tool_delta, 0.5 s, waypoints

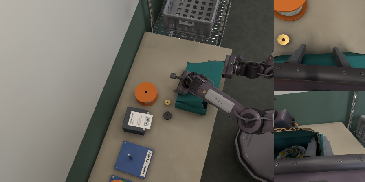R 200 1317 708, -94 14 32, 32 0 95, 16. L 34 1373 631, -35 87 34, 40 -18 90, 70. Base. Camera 1441, -12 91 40, 99 14 0

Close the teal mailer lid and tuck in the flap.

R501490435503490499484 L500500500500501500500
